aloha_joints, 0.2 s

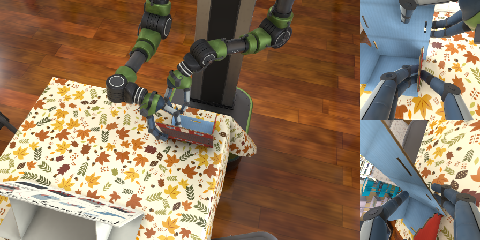R joints 6 10 83 86 -93 61, 587 -62 101, 38 70 -60, 36 -71 -60, 45, tips 0 -32 145, 12 31 146, -12 30 146. L joints -44 -6 109 4 -51 119, 478 -75 74, 67 6 -74, 4 -100 -5, 0, tips 0 6 145, 12 -7 146, -12 -7 146. Torso joints 577. Base. Camera 1273 120 1113, -59 -13 -80, -25 97 3
[-0.772, -0.099, 1.910, 0.069, -0.882, 2.069, 0.00, 0.000, 0.006, 0.145, 0.012, -0.007, 0.146, -0.012, -0.007, 0.146, 0.107, 0.182, 1.441, 1.496, -1.621, 1.059, 0.36, 0.000, -0.032, 0.145, 0.012, 0.031, 0.146, -0.012, 0.030, 0.146, 0.577, 0.000, 0.000, 0.000]

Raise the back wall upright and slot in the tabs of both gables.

[-0.785, -0.086, 1.890, 0.042, -0.896, 2.079, 0.00, 0.000, -0.017, 0.131, 0.012, 0.012, 0.136, -0.012, 0.014, 0.135, 0.107, 0.181, 1.444, 1.495, -1.620, 1.064, 0.35, 0.000, -0.032, 0.145, 0.012, 0.031, 0.146, -0.012, 0.026, 0.146, 0.577, 0.000, 0.000, 0.000]
